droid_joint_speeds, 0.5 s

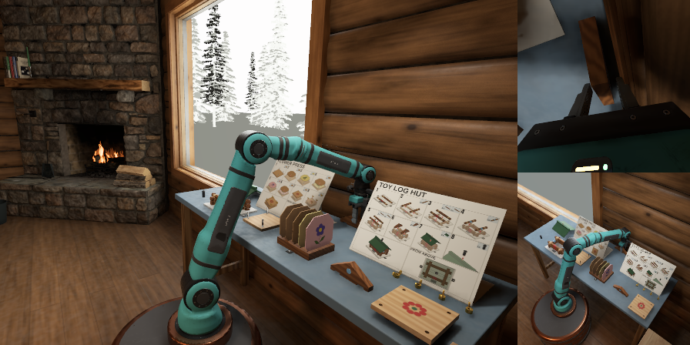R joints 20 16 92 0 71 78, 764 -249 40, 0 1 -100, 99 -13 0, 44. Base. Camera -448 -938 540, 63 74 -21, 76 -64 3

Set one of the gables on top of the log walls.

[0.00, 0.00, 0.01, 0.00, -0.01, 0.00, 0.60, 0.000, 0.000, 0.000]
